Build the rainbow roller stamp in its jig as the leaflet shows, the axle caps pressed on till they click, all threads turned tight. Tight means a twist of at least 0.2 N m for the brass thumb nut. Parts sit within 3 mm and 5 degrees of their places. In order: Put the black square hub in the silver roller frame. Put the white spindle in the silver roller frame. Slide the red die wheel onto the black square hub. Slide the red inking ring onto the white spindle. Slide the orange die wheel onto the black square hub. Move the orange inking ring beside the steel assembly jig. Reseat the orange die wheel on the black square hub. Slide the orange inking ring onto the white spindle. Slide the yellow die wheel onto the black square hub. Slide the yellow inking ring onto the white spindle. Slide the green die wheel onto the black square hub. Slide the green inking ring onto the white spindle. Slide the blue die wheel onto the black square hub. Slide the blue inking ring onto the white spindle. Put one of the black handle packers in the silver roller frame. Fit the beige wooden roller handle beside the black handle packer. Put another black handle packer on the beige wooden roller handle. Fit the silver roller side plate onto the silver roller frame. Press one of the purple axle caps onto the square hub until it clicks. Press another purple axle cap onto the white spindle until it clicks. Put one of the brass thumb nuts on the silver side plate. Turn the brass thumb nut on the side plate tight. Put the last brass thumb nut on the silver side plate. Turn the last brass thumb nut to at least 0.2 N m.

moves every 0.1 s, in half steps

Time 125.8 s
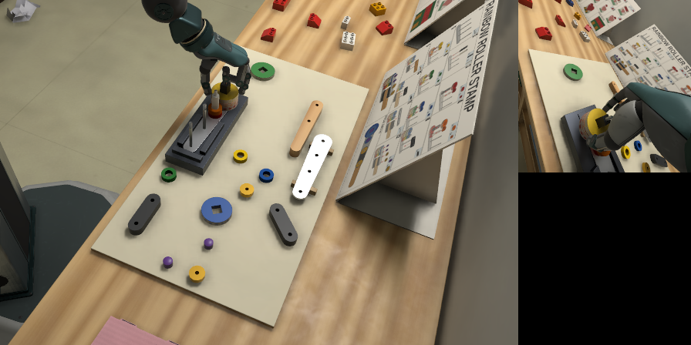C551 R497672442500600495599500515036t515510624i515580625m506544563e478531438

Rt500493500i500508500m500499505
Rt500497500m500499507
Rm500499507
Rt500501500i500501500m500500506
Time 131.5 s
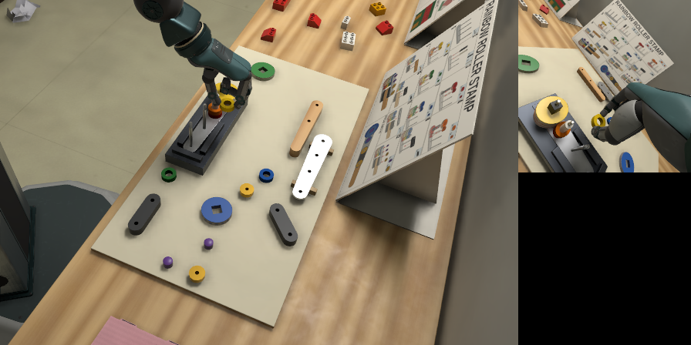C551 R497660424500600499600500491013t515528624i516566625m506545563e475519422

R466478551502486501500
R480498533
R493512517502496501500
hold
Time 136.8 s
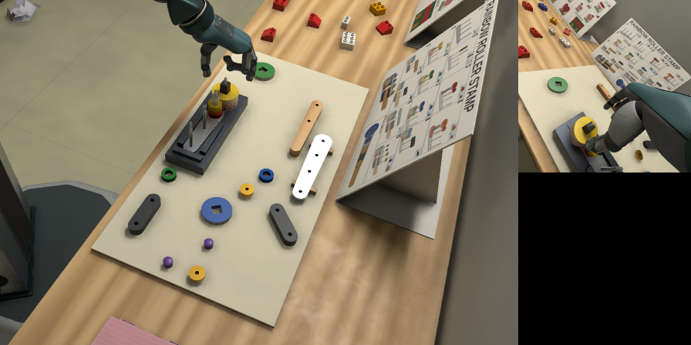C551 R500661443500600508600500498046t515505624i515588625m506544574e476520435

R554522584520506499500
R554524584520508497500
R554522584520508497500
R551526581520508497500
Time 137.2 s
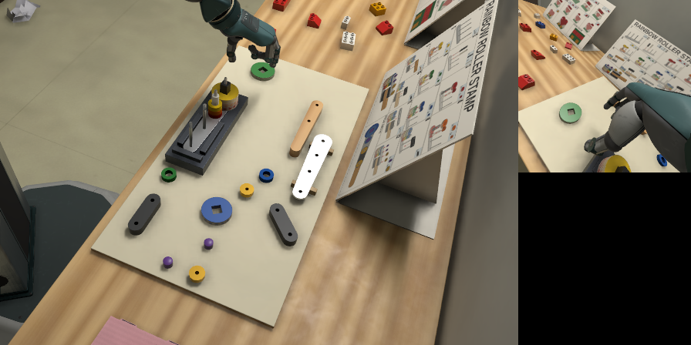C551 R511666462502597522600500492047t515504624i515589625m506544574e476526446

R540536566516506498500
R529542546512504498500
R516538524507504499500
R505530509
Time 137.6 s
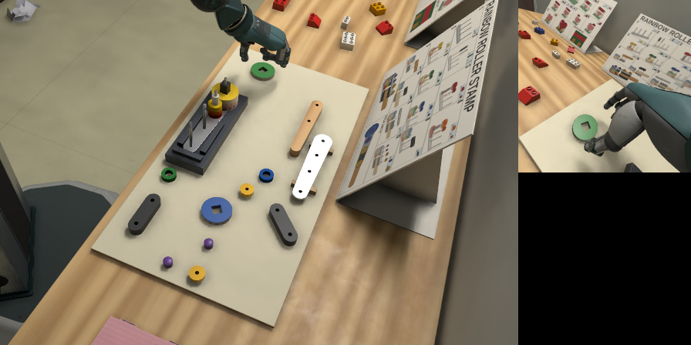C551 R517674470503596529599500489047t515504624i515589625m506544574e476536452

R500516500
hold
hold
hold
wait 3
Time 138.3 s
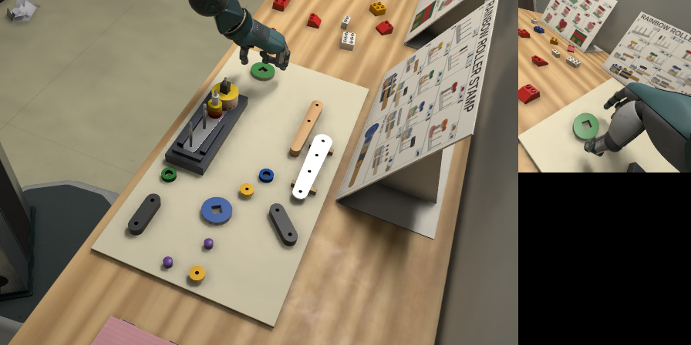C551 R517675470504596529599500489047t515504624i515589625m506544574e477539452

R500508504
R500518511500498500500
R500528515500496500500
R501532518t500505500i500495500
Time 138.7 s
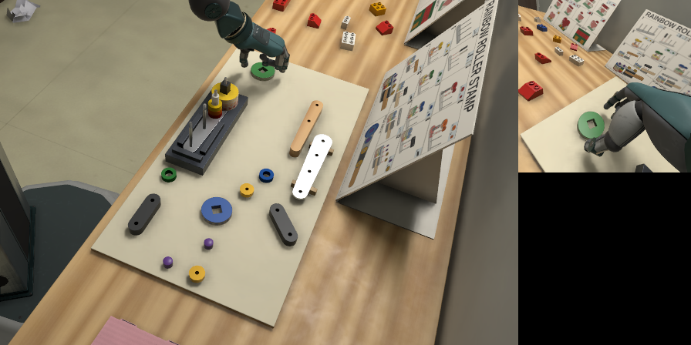C551 R517680473503596529600500490047t515504624i515589625m506544574e476542453

R500528517500496500500
R501520513t500505500i500495500
R501510507t500505500i500495500
Ri500495500
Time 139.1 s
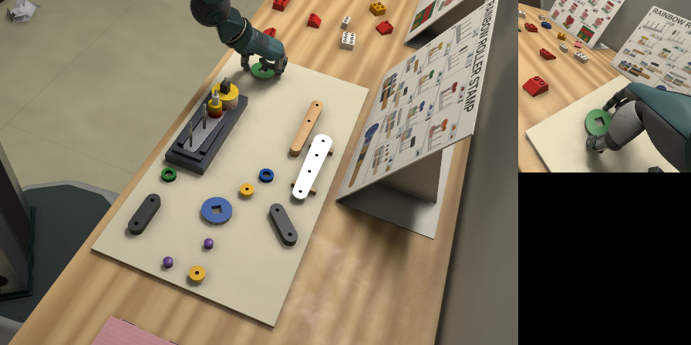C551 R517684475502595530600500492037t515511624i515581625m506544574e476547455

Rt500504500i500495500
Rt500504500i500495500
Rt500501500i500498500
Rt500505500i500495500m500500499
Rt501509499i501491499m500500497
Rt501510499i501490499
Rt501512499i501488498m500500497
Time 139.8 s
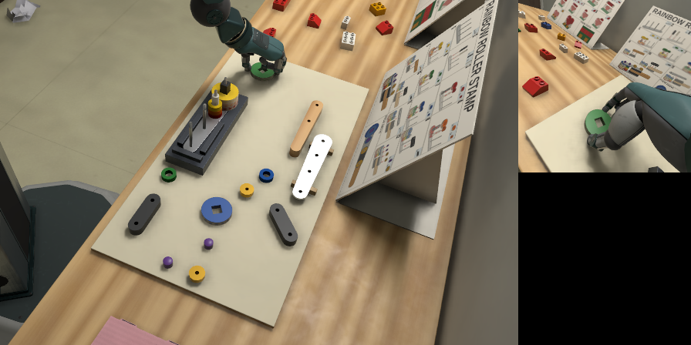C551 R517683475503595530600500492033t515513624i515578626m506544571e476547455

Rm500500497
Rm500500497
Rm500500497
hold
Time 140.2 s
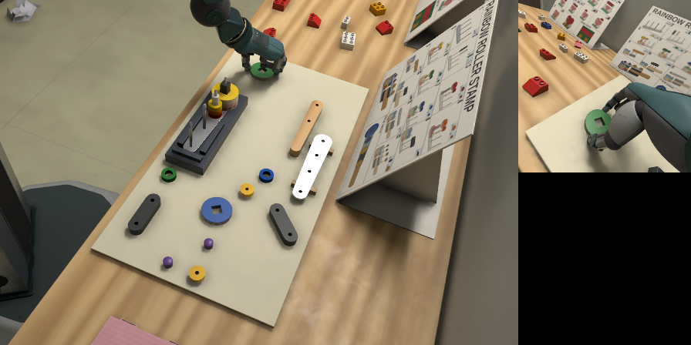C551 R517683475503595530600500492033t515513624i515578625m506544567e476547455

R500500500496494500500m500500497
R499500502489486500500
R501500503483478500500m500500497
R501498503480474501500
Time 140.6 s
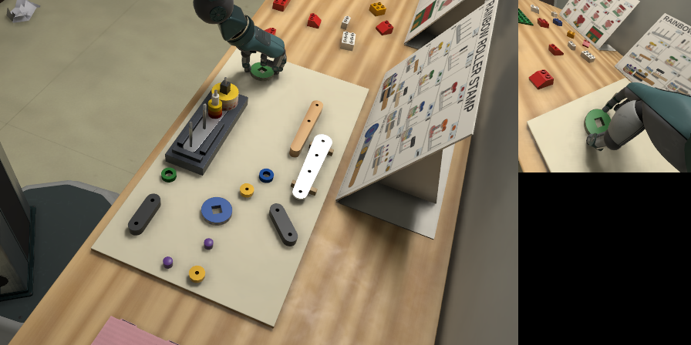C551 R517684475500598521600500503033t516513624i515578625m507544564e476546455

R500498504478472500500
R500500504479470498500t499512499m500501499
R500500504480470496500
R499500504480470496500
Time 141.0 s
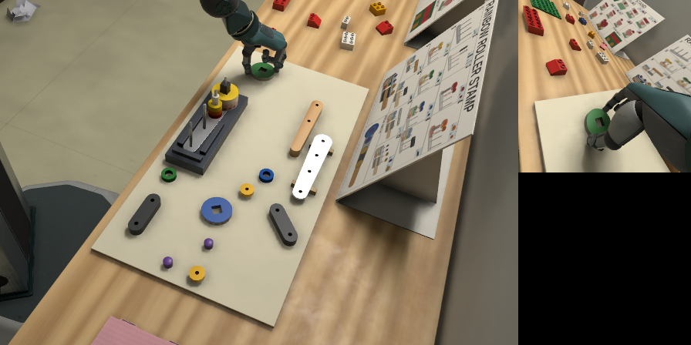C551 R517683475499600507598500522033t515513624i515578625m507545563e476545457

R499500504481470494500
R499500504481470494500t500511499i501490499
R499500504483472493500t500505500i500495500
R499500504485476494500t500499500i500501500
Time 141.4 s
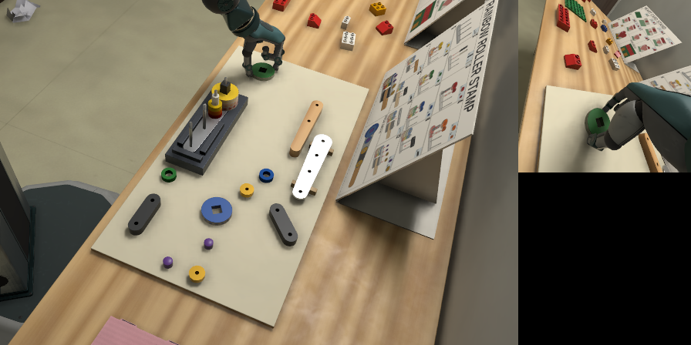C551 R517683475504600491589501545034t515513624i515579625m507545563e475544458

R497500501489484496500t500497500i500502500
R500500500t500496500i500504500
Rt500495500i500506500m500499503
R500500500500500500500t500498500m500499506
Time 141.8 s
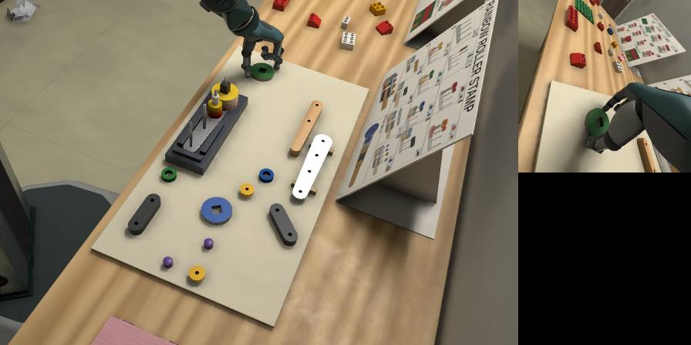C551 R517683475506599488587501549041t515508624i515584625m507544565e475544459

Ri500502500m500500506
Rm500500506
Rm500500505
Rm500499504
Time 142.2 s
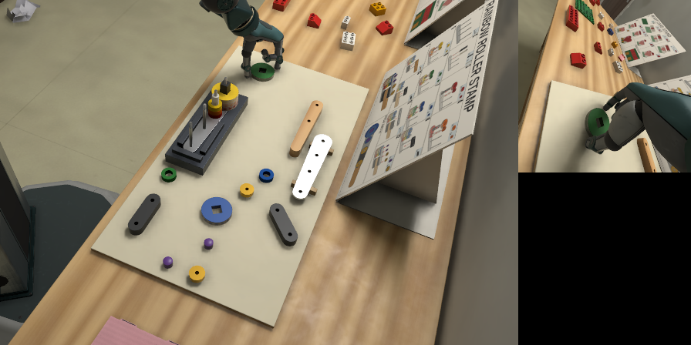C551 R517683475506599488587501549041t515508624i515585625m506544572e475544459

Rt500501500i500499500m500500503
Rt500504500i500495500
R498500499
Rt500504500i500495500
Rt500504500i500495500
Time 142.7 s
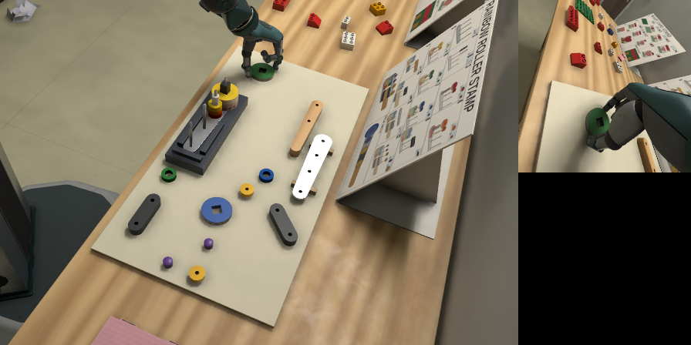C551 R517683475506599488587501549035t515512624i515580625m506544575e475544459

Ri500495500
Rt500502500i500497500m500500499
Rt501506499i501494499m500500497
Rt500510499i501490499
Rm500500497
Rt500512499i501488499m500500497
Rm500500497
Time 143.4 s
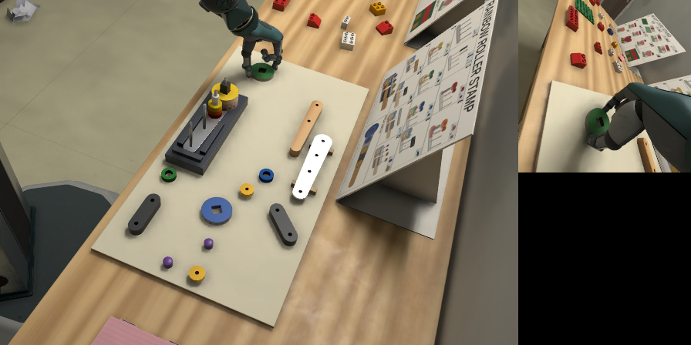C551 R517683475506599488587501549033t515513624i515578625m507544570e475544459

Rm500500497
hold
Rt501511499m500500497
hold
Rm500500497
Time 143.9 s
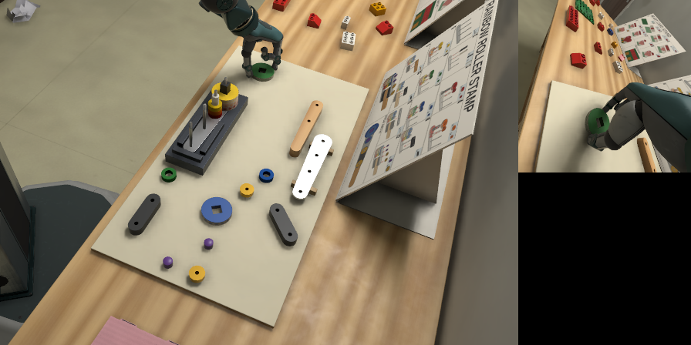C551 R517683475506599488587501549033t515513624i515578626m507544566e475544459

hold
hold
R500490500m500501498
R498476499
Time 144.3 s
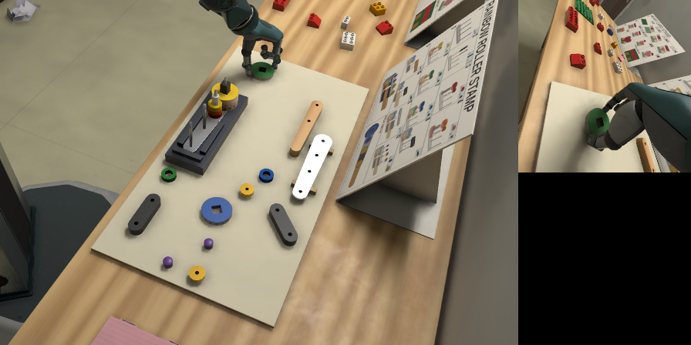C551 R517682475506599488587501549033t515513624i515578626m507545563e475543459

R490462483500502500500
R478450463498504499500
R467442443498506499500
R459438430498510499500
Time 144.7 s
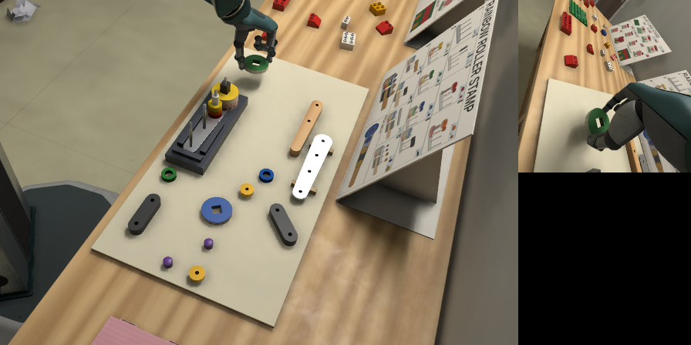C551 R511671467506599487589501546033t515513624i515578626m507545562e475532455

R453438423498512499500
R452436420498512499500
R455440424496512500500
R460446428497512501500
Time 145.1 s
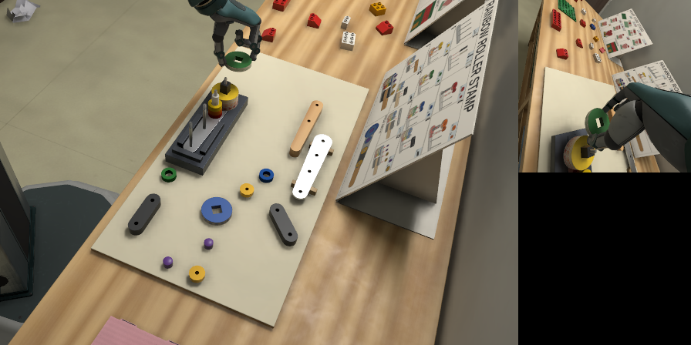C551 R501658451506599485593500538033t515513624i515578626m507545562e474518446

R468468442497510501500
R477494456498508499500
R485514472
R495524485
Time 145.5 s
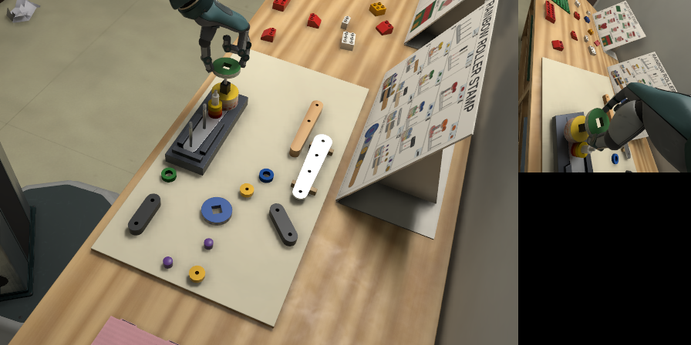C551 R497657443505599484594500533033t515513624i515578626m507545562e474516440

R499520493
R501508498500500500500
hold
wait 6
R500502500
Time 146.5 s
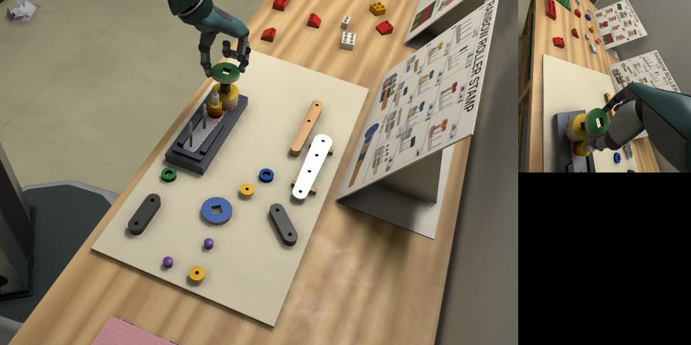C551 R497659443505598483594501533033t515513624i515578626m507545562e475518439

R500506500
R500508500500502500500
R500510500
R500510500
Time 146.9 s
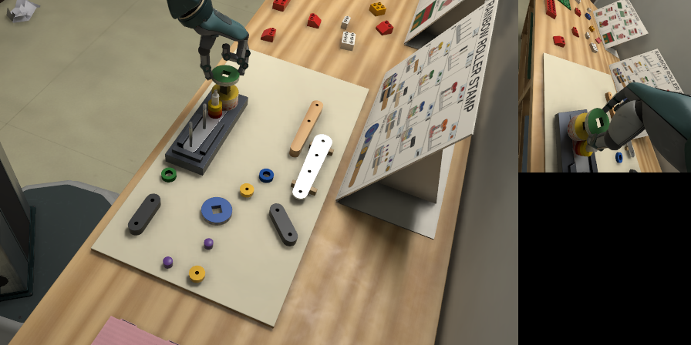C551 R497661443505599484595501533033t515513624i515578626m507545562e476520439

R500510500500500500500t502512499
R500512500
R500512500502502501500
R500510500
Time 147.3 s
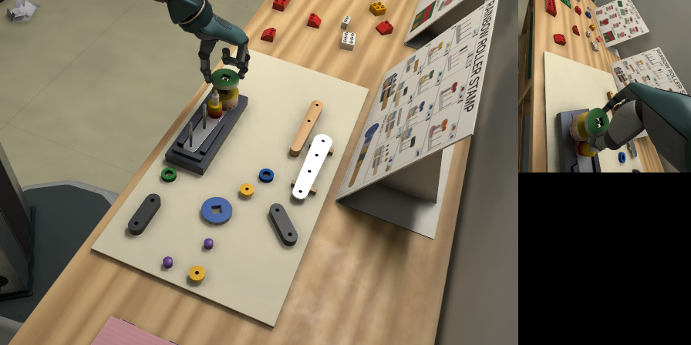C551 R497663443505599484595501532033t516513624i515578626m507545562e476522439

R500510500500500500500
R500512500
R500512500
R500510500
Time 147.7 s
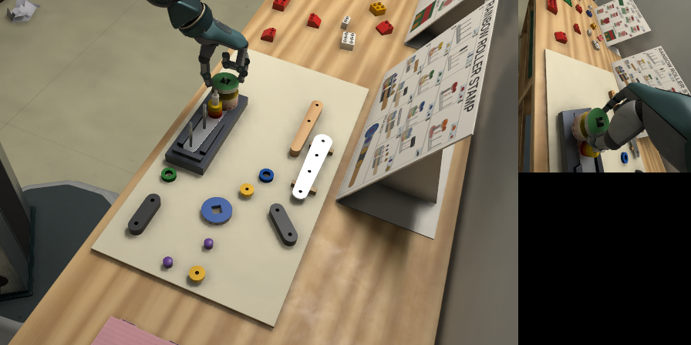C551 R497666443505599484595501532033t516513624i515578626m507545562e477525439

R498510499
R498512499
R500512500
R500510500502502501500
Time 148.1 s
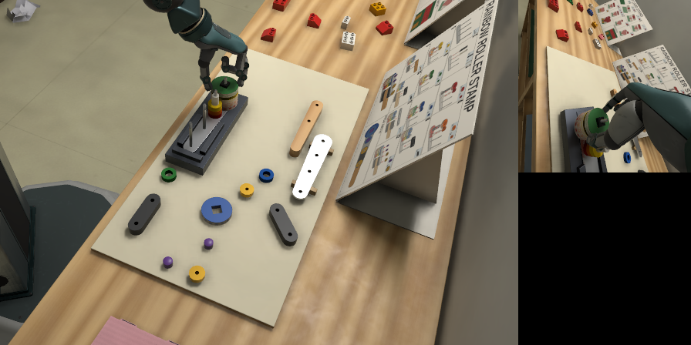C551 R497668443504599484595501532033t516513624i515578626m507545562e477527439

R500508500
R500508500
hold
hold
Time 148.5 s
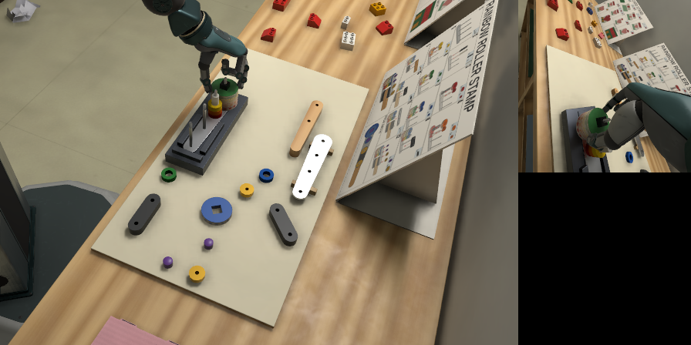C551 R497669443504599485595501531034t516513624i515578626m507545562e478529439

hold
Rt500507499i501493499
Rt500501500i500499500
Rt500498500i500502500
Rt500496500i500504500
Rt500493500i500508500m500499502
Rm500499506
Rt499498500m500498507
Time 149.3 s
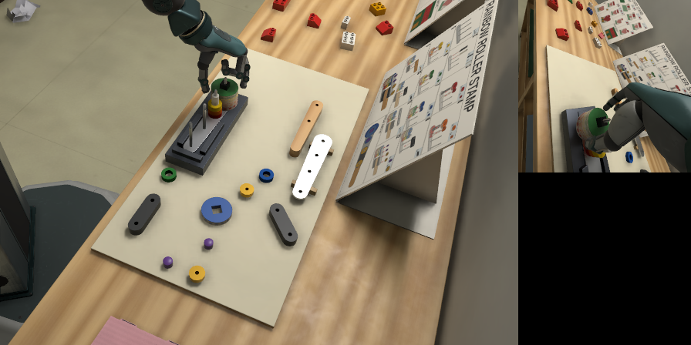C551 R497669443504599485595501531044t516506624i515586626m507544565e478529439

Ri500501500m500499507
Rm500500506
hold
hold
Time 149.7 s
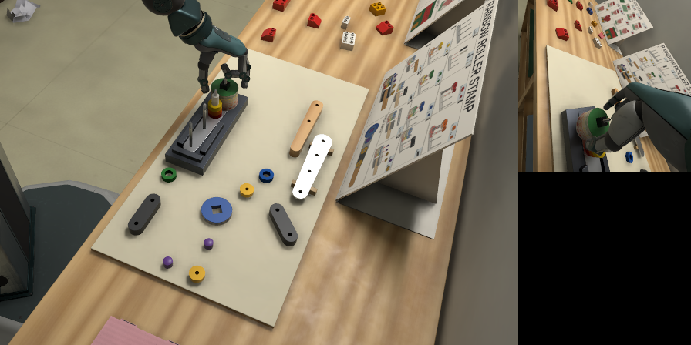C551 R497669443504599485595501531044t515506624i515587626m507543574e478529439

hold
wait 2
R500486500
R499472497500502500500
R497462492502504501500
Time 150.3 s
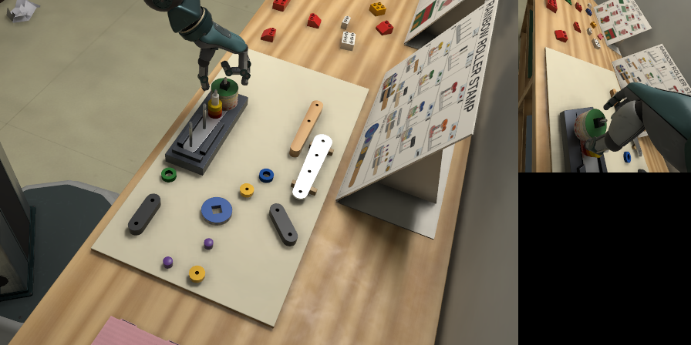C551 R497667443504599485595501531044t515506624i515587626m507543574e477526439

R492458482502508501500t500505500i500495500
R480472458504516501500t500511500i500489500
R470494434506526500500t500511500i500489500
R463508420506532500500t500503500i500498500
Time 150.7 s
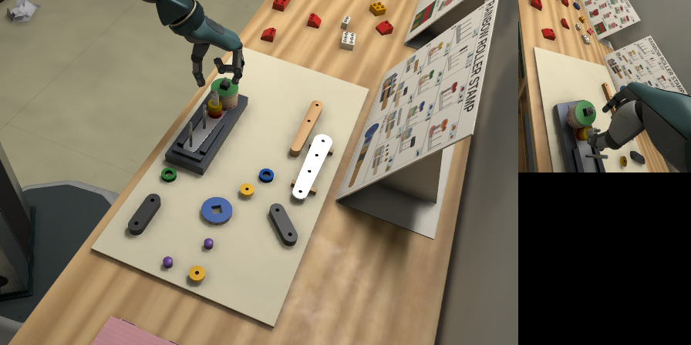C551 R493661435502599488598500519030t515515624i515578626m507543574e476521432

R461512415506534500500t500501500i500498500
R461514415506536500500t500498500i500497500
R462514418506538500500t501503500i501492499
R462514418506536500500t500503500i500499500
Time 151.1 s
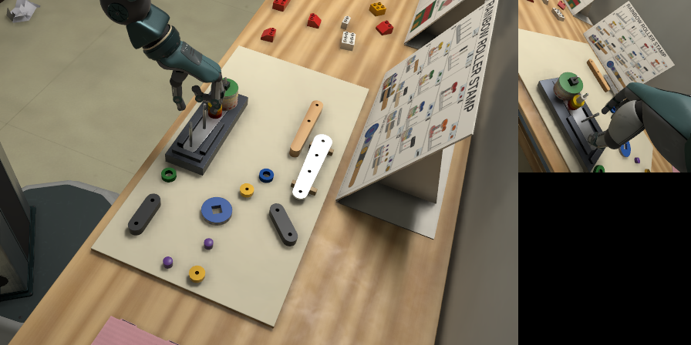C551 R484664418499600493600500492028t515516624i515574625m507543574e476525417

R464514419504536500500
R463514420505536498500
R464516423505536498500
R468528431505532498500
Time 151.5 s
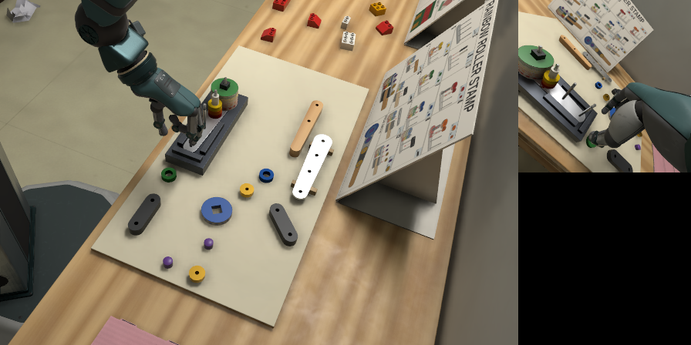C551 R477667402499600498594500466026t515518624i515575626m507543574e473530400

R473538444503526499500
R482540465502516501500
R493532484500506500500
R498518495
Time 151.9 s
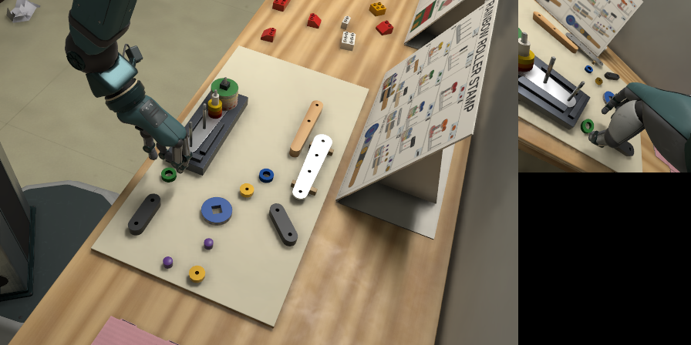C551 R473675394500600500589501454026t515518624i515575626m507543574e470538392

hold
hold
hold
hold
hold
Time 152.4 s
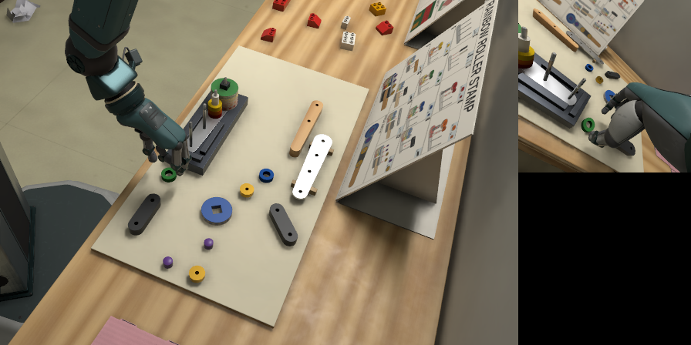C551 R473675394500600500589500455026t515518624i515575626m507543574e470539391

hold
hold
R501508503
R501516503
R502526505500498500500
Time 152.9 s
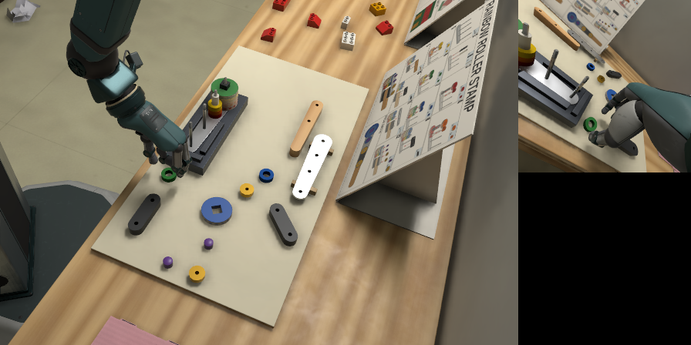C551 R473678395500600500589500455026t515518624i515575626m507543574e470540392

R502532505t500505500i500494500
R502530505
R503520503t500505500i500493500
R501510503t500504500i500493500
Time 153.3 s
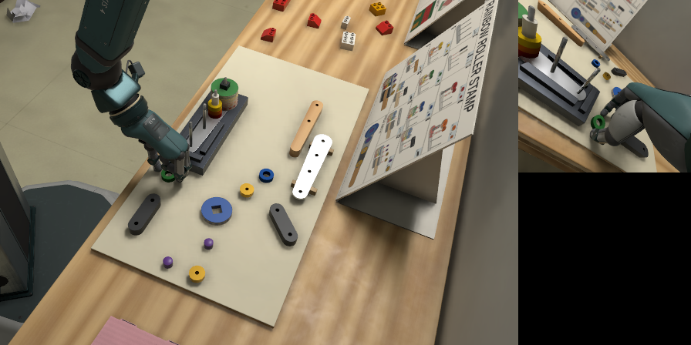C551 R474683396500600500590500456017t515523625i515568626m507543574e471546393

Rt500504500i500493500
Rt500505500i500493500
Rt500502500
Rt500504499i501493498
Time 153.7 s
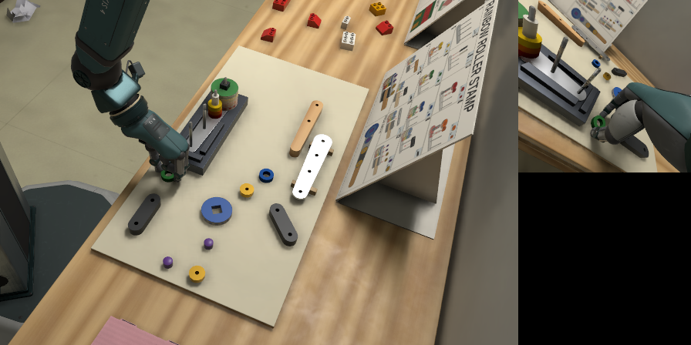C551 R474683396500600500590500456013t515525625i515565627m507543574e471547393

Rt501508498i502490497m500500497
hold
Rt500511497i501490497m500500497
Rt500510498m500500497
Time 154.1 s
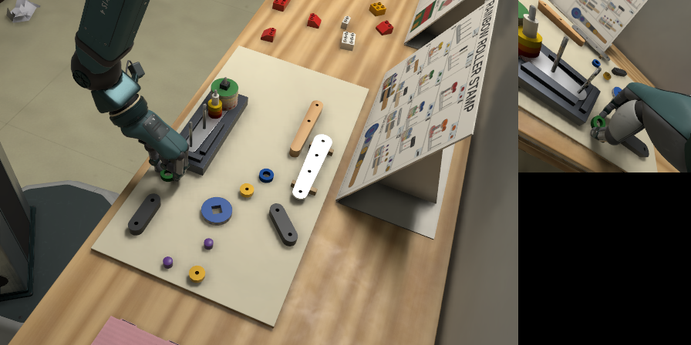C551 R474683396500600500590500456012t515526624i515563626m507544571e471547393

Rm500500497
hold
Rm500500497
R500494500
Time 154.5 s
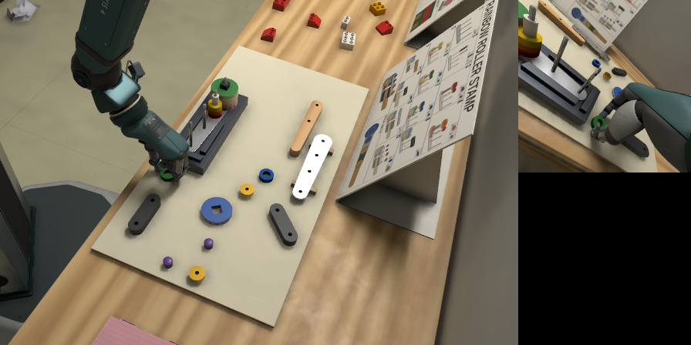C551 R474683396500600500590500456013t515525625i515563626m507544567e471547393

R500482500t501510498m500500497
R500460500
R500436500m500500497
R502420501500498500500
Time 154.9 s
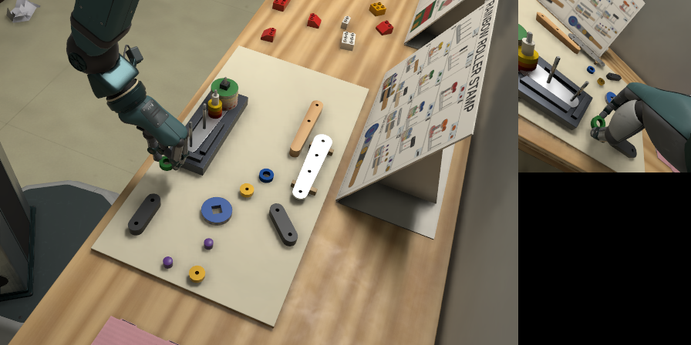C551 R474673396500600500590500456013t515525625i515563626m507544564e471538393

R501416503
R508426516500494500500m500501499
R520446541500486500500
R536466566500476500500
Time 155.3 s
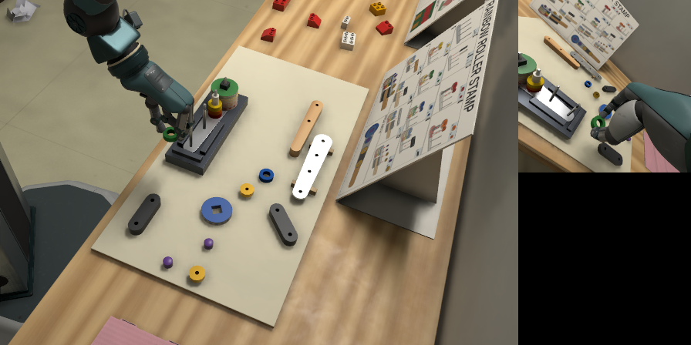C551 R476659401500600500593500463013t515525625i515563626m507545562e470522398

R547480586500470500500
R550488596500466500500
R552492601500466500500
R548494595502470501500
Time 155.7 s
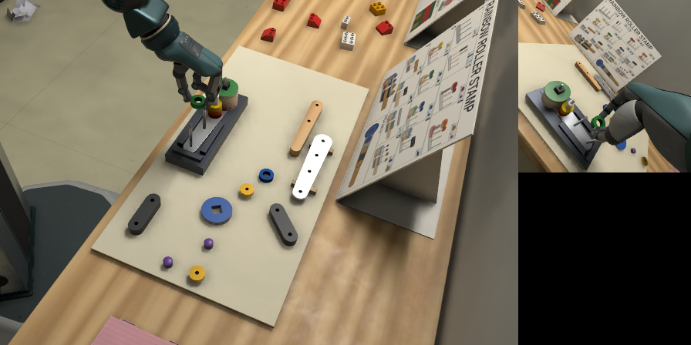C551 R487656421500600499599500486013t515525625i515563626m507545562e474517416

R542498584502476501500
R531506562500482500500
R518516535500490500500
R507516516
